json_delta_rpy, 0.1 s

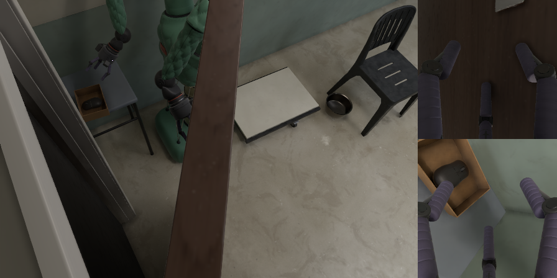R 545 -73 955, 76 5 -65, 64 5 76, 83. L 326 576 1153, -13 79 -60, -80 -44 -40, 71. Camera 633 1075 2230, -28 -38 -88, -86 50 6

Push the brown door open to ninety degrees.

{"right": {"position": {"x": 0.3, "y": 0.1, "z": -0.2}}, "left": {"position": {"x": -12.1, "y": 7.8, "z": 0.3}, "rotation": {"roll": 0.1, "pitch": 0.1, "yaw": -0.1}}}
